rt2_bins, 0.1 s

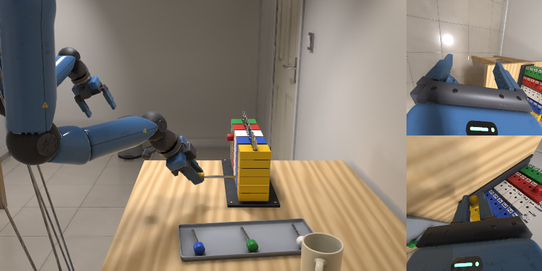R 488 -112 84, 64 7 -77, 49 74 47, 23. L 404 432 183, 47 6 -88, 71 -63 33, 94. Base. Camera -95 -1046 529, 52 80 -28, 84 -54 0

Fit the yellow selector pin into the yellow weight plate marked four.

0 129 127 128 128 128 128 217 128 128 128 128 128 128 0 128 128 128
